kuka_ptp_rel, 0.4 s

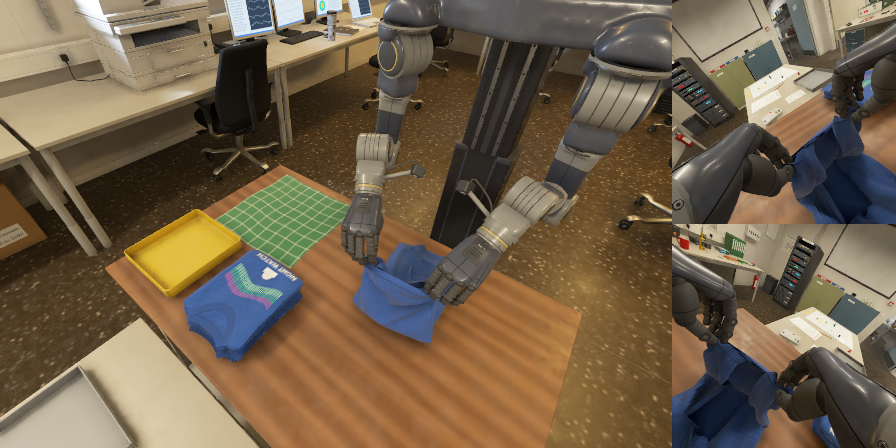R joints -73 -7 52 122 11 -70 10, 407 -45 970, 9 25 -96, 94 29 17, 0, tips 16 43 122, 21 58 125, 4 59 124, -13 55 122, -27 57 109. L joints 5 -12 -15 128 6 -69 5, 395 99 971, 13 -23 -96, -98 11 -16, 0, tips 17 -44 122, 21 -57 125, 4 -55 125, -13 -51 122, -27 -53 109. Torso joints 668. Base. Camera 834 195 1514, -57 -46 -68, -63 77 1

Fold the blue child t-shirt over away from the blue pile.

R: PTP_REL {A1 0.18, A2 0.83, A3 0.42, A4 -0.41, A5 0.04, A6 -0.23, A7 -0.88}
R: GRIP(0.0)
L: PTP_REL {A1 -0.03, A2 -0.09, A3 0.03, A4 -0.29, A5 -0.04, A6 1.03, A7 -0.23}
SET_base({forward -1.6, left -0.1, turn_left 0.00})
